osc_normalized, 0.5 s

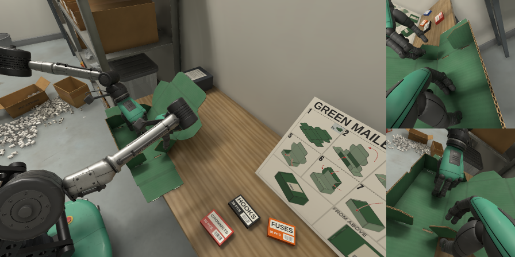R 584 -145 879, -12 1 -99, 18 98 -1, 36, tips 15 21 124, 24 72 125, 6 72 125, -10 40 66, -21 39 60. L 536 7 818, 0 1 -100, -27 96 0, 40, tips 15 -20 125, 24 -74 125, 7 -74 125, -10 -40 66, -21 -39 60. Base. Camera 419 -568 1394, 39 58 -72, 83 -56 1

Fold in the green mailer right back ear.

[-0.002, 0.001, -0.028, 0.006, 0.005, 0.001, 0.30, 0.004, 0.013, -0.001, 0.000, -0.013, 0.000, 0.000, -0.016, 0.000, 0.000, 0.000, 0.000, 0.000, 0.000, 0.000, 0.000, 0.000, 0.000, 0.000, 0.000, 0.000, 0.15, 0.001, 0.009, -0.001, 0.000, 0.000, 0.000, 0.000, 0.000, 0.000, 0.000, 0.000, 0.000, 0.000, 0.000, 0.000, 0.000, 0.000, 0.000]
